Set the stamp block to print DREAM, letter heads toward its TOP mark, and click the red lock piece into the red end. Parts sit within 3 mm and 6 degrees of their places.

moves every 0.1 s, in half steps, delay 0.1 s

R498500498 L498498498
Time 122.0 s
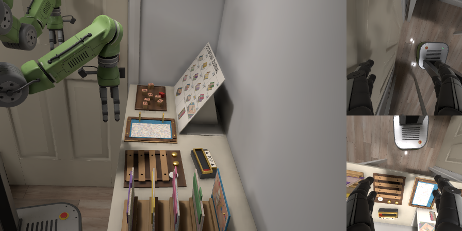C533 R458636466500600500475500597126t518426647i518574647m482574647r482426647e398602426 L378637591500600500524500403126t518574647i518426647m482426647r482574647e369602520

B500495495
B501483481
B502468465
R503500488 L503494488 B502458455
B502456455
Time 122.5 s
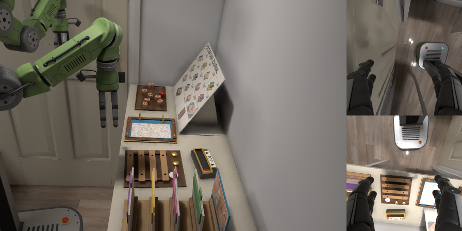C533 R461636449500600499483501599126t518426647i518574647m482574647r482426647e398602413 L391637580500600499517499401126t518574647i518426647m482426647r482574647e376601508

B501465464
B501481480
B501495488
B502500481
B504499464
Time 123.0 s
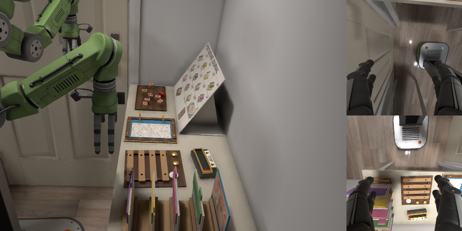C533 R462636429500600500492500600126t518426647i518574647m482574647r482426647e397601401 L404637566500600500508500400126t518574647i518426647m482426647r482574647e384602499

B507496448
B509493436
B509491429
B509491426
B509492428
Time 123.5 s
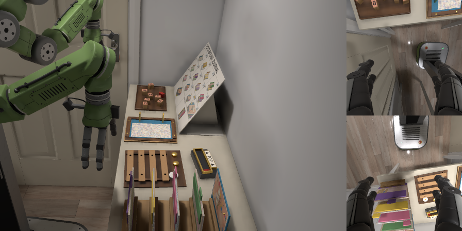C533 R461637404500600500515500599126t518426647i518574647m482574647r482426647e390602392 L435636550500600500485500401126t518574647i518426647m482426647r482574647e398602489

B509493435
B507494446
B505496460
B503498476
hold
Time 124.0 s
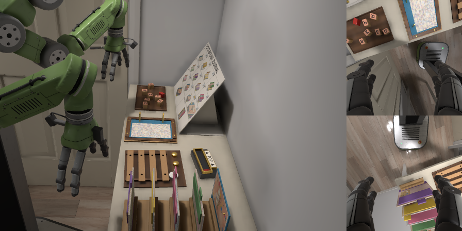C533 R455637387500600500532500595126t518426647i518574647m482574647r482426647e384602386 L455637536500600500468500405126t518574647i518426647m482426647r482574647e409602481

hold
hold
hold
hold
hold
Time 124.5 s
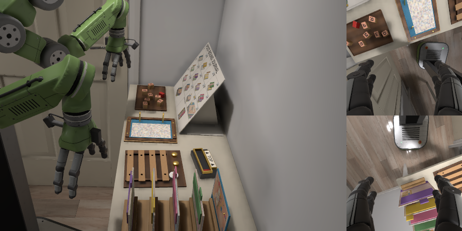C533 R455636387500600500532500595126t518426647i518574647m482574647r482426647e384602386 L455637536500600500468500405126t518574647i518426647m482426647r482574647e409602481

hold
R498502498 L498502498
R498512500e500512500 L498512500e500512500
R498528500e500528500 L498526500e500528500
R498542500e500544500 L498542500e500542500
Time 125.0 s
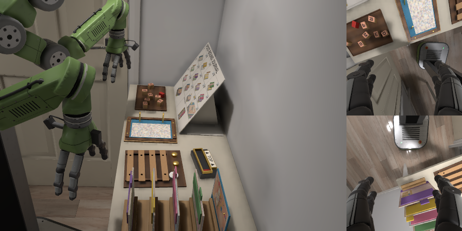C533 R455638387500600500532500595126t518426647i518574647m482574647r482426647e384602386 L455638536500600500468500405126t518574647i518426647m482426647r482574647e409603481

R498552500e500554500 L498554500e500554500
R498556500e500554500 L500556500e500556500
R500552498e500550500 L500550498e500552500
R498548500e500548500 L498546498e500548500
R498544500e500546500 L498544500e500546500
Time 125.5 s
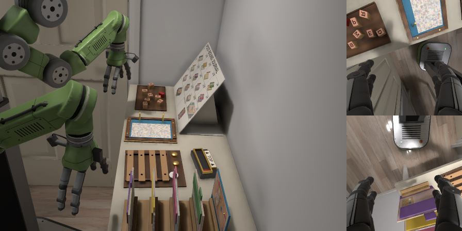C533 R455652387500600500532500595126t518426647i518574647m482574647r482426647e383615386 L455652536500600500468500405126t518574647i518426647m482426647r482574647e409615481

R498544500e500546500 L498544500e500544500
R498544498e500546500 L498544500e500544500
R498542498e500542500 L498542498e500542500
R498532500e502534500 L498530500e502534502
Re502518502 L498514500e502518502
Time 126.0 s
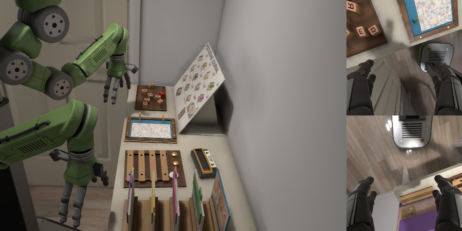C533 R455664387500600500532500595126t518426647i518574647m482574647r482426647e384628386 L455664536500600500468500405126t518574647i518426647m482426647r482574647e409628481

hold
hold
hold
hold
L502500504500502500500t500495500i500505500m500505500r500495500
L505500510t500490500i500510500m500510500r500490500
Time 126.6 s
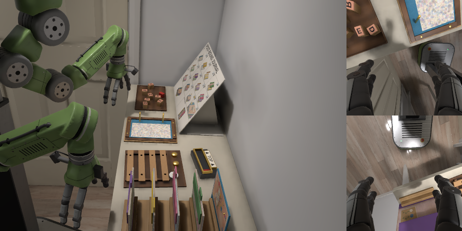C533 R455664387500600500532500595126t518426647i518574647m482574647r482426647e384629386 L455664536500600500468500405126t518574647i518426647m482426647r482574647e409629481

L509502522502506502500t500488500i500512500m500512500r500488500
L512502531502510504500t500490500i500511500m500511500r500489500
L518502543502512504500t500493500i500511500m500511500r500489500
L523504555502516506500t500495500i500511500m500511500r500489500
L530504568504520506500t500495500i500511500m500511500r500489500
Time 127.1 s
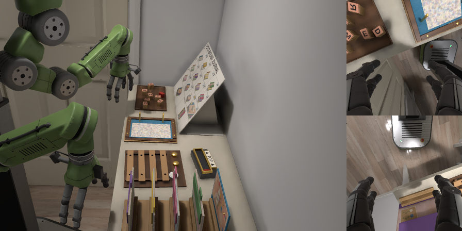C533 R455664387500600500532500595126t518426647i518574647m482574647r482426647e384629386 L459665544497600501461500408100t518559647i518443647m482443647r482557647e416628489

L536504578504522508500t500494500i500511500m500511500r500489500
L539504586506524508500t500493500i500511500m500511500r500489500e552490565
L541506588506526508500t500492500i500511500m500511500r500489500e552484563
L541506590508526506500t500491500i500511500m500511500r500489500e550484563
R498500498 L541506592508526506500t500491500i500505500m500505500r500495500
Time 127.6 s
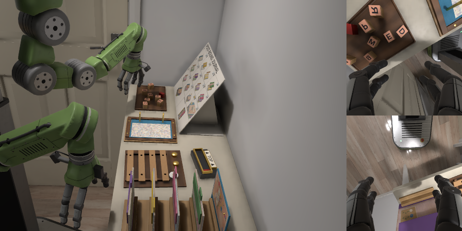C533 R455664387500600500532500595126t518426647i518574647m482574647r482426647e384629386 L468667565490599505443498418074t518549647i518459647m482459647r482541647e429625506

L541506590508526506500t500491500i500505500m500505500r500495500
L541504590510526505500t500491500
L541504586510526505500t500497500i500508499m500508499r500492499
L539506582510524503500t500484496i500526493m500526493r500474493
L534506572508522504500t500498500i500502500m500502500r500498500
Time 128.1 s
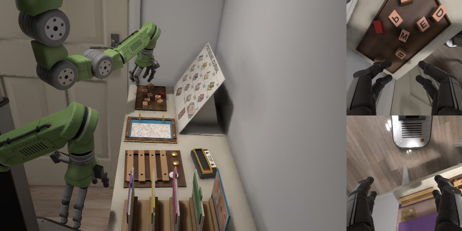C533 R455664387500600500532500595126t518426647i518574647m482574647r482426647e384629386 L479668588485598514426498433053t518537647i518468646m482468646r482532646e442621522

L527506561508520502500t500499500i500494501m500494501r500506501
L521504549508516502500
L516506539506512500500i500492501m500492501r500508501
L509506526504508500500
L505504516
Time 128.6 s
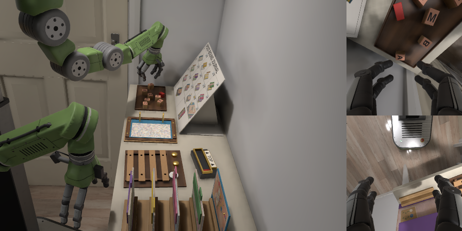C533 R455664387500600500532500595126t518426647i518574647m482574647r482426647e384629386 L486670601485597520418499443051t518534646i518467647m482467647r482533647e447618528

L502502506502502500500
L500502502
hold
L498500498
hold
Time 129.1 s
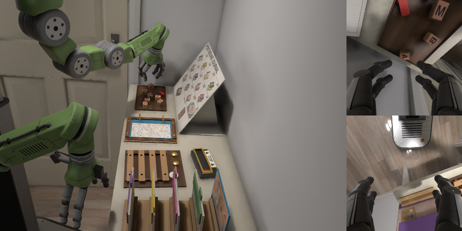C533 R455664387500600500532500595126t518426647i518574647m482574647r482426647e384629386 L487671604485597521417500445052t518534646i518466647m482466647r482534647e448617530

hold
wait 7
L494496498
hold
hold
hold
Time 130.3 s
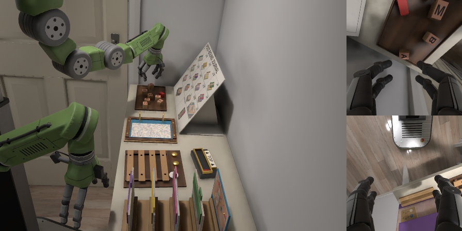C533 R455664387500600500532500595126t518426647i518574647m482574647r482426647e384629386 L486671603486597521417500445052t518534646i518466647m482466647r482534647e447618530

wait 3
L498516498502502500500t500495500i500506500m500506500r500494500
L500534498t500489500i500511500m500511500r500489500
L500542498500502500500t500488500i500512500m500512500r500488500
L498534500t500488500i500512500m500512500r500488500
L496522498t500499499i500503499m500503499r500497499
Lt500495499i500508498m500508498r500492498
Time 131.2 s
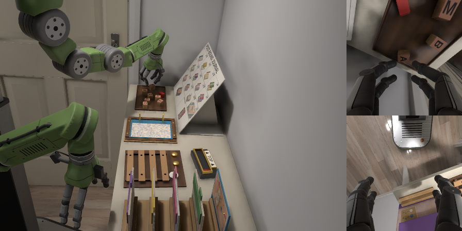C533 R455664387500600500532500595126t518426647i518574647m482574647r482426647e384629386 L486680603486597522416500446026t518520646i518479647m482479647r482521647e447621529

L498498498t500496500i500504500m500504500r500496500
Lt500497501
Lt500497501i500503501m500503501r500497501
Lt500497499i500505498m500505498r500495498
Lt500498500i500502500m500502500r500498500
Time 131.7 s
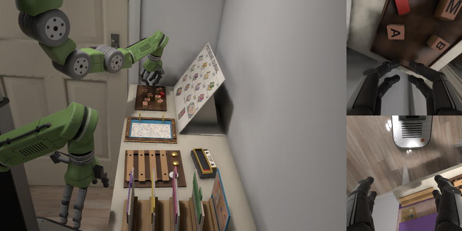C533 R455664387500600500532500595126t518426647i518574647m482574647r482426647e384629386 L486680603486597522416500446017t518517647i518484647m482484647r482516647e447621529

hold
hold
L504490492496500496500t500507500i500492500m500492500r500508500
L513482485492500492500t500512500i500487500m500487500r500513500
L528476470483500487500t500514500i500486500m500486500r500514500
L540478460475498483500t500509500
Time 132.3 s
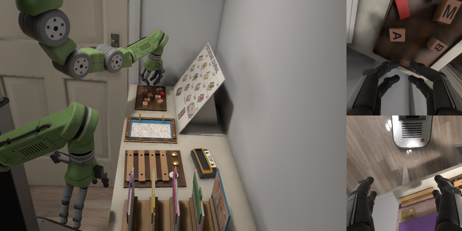C533 R455664387500600500532500595126t518426647i518574647m482574647r482426647e384629386 L488679602488597519416501446025t518521647i518480646m482480646r482520646e447621529

L542484460475498483500
L532494466479500487500
L519500477485500491500
L509498487492500494500
hold
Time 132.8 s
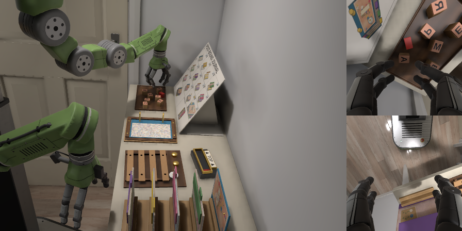C533 R455664387500600500532500595126t518426647i518574647m482574647r482426647e384629386 L497676593499600501416500445044t518530647i518470647m482470647r482530647e449617532

hold
hold
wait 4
L496514498t500494500i500505500m500505500r500495500
L496528498t500489500i500511500m500511500r500489500
L496528498t500488500i500512500m500512500r500488500
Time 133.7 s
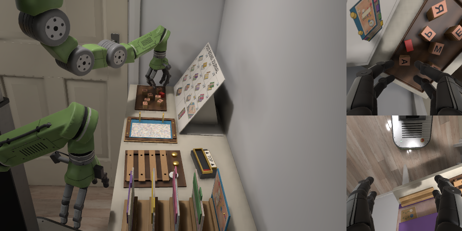C533 R455664387500600500532500595126t518426647i518574647m482574647r482426647e384629386 L498678592500600500416500445039t518527647i518472647m482472647r482528647e449617532

L498514500t500495500i500505500m500505500r500495500
Lt500495498i500506498m500506498r500494498
Lt500492497i500512496m500511496r500489496
Lt500488496i500517494m500516494r500484494
Lr500488495
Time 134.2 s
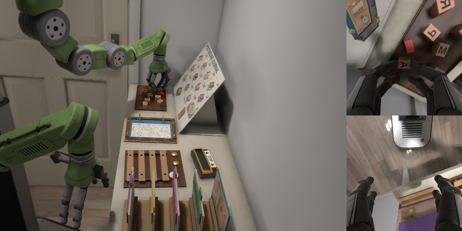C533 R455664387500600500532500595126t518426647i518574647m482574647r482426647e384629386 L498681593500600500416500445022t518518646i518481646m482486644r482514644e449619532

Lt500488496i500517494r500492497
hold
Lm500503499
Lr500497499
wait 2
L498482498
L498462498
L498438496500502500500
L495424490500508500500
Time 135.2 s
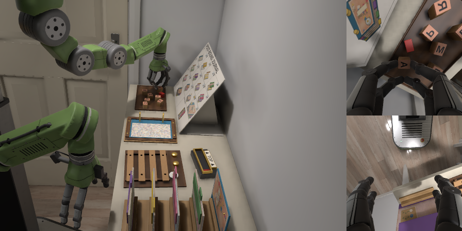C533 R455664387500600500532500595126t518426647i518574647m482574647r482426647e384629386 L498678593500600500416500445021t518518646i518481646m482493642r482507642e449618532

L496420462500526500500
L494430430500548500500
L494456394498572500500
L495478372498590502500
L498494358498600502500
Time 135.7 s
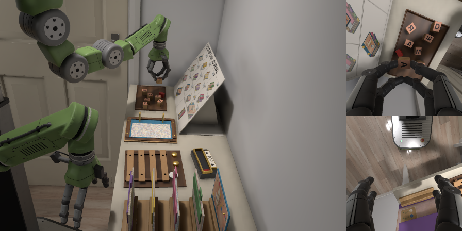C533 R455664387500600500532500595126t518426647i518574647m482574647r482426647e384629386 L497661580501600501404501473021t518518646i518481646m482493642r482507642e446615523

L504498356498602502500
L510500355498600502500
L514500357498600502500
L522500355498602502500
L530500356498602500500
